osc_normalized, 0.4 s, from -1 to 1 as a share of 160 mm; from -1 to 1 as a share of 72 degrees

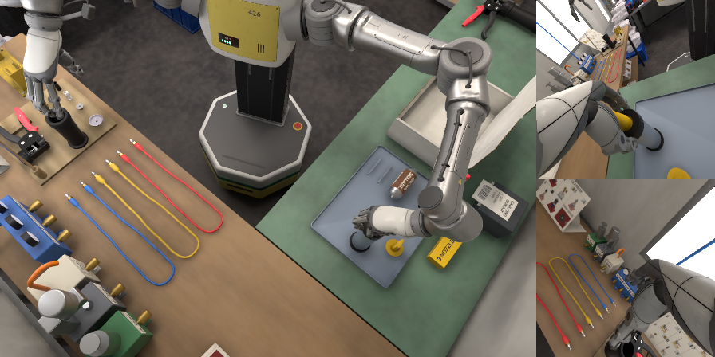R 541 -281 358, 0 0 -100, 100 0 0, 104, tips 9 -10 133, 25 112 135, 7 113 135, -11 113 131. L 570 509 158, 1 0 -100, -2 100 0, 50, tips 13 -17 134, 26 -83 135, 6 -83 134, -11 -47 60. Base. Camera 914 295 1057, -40 -9 -91, -29 96 3

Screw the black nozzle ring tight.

[0.000, 0.000, 0.000, 0.000, 0.000, 0.000, -1.00, 0.000, 0.000, 0.000, 0.000, 0.000, 0.000, 0.000, 0.000, 0.000, 0.000, 0.000, 0.000, -0.005, 0.010, 0.002, -0.005, 0.000, -0.604, 0.32, 0.000, -0.006, -0.006, 0.000, 0.000, 0.000, 0.000, 0.000, 0.000, 0.000, 0.000, 0.000, 0.000, 0.000, 0.000]
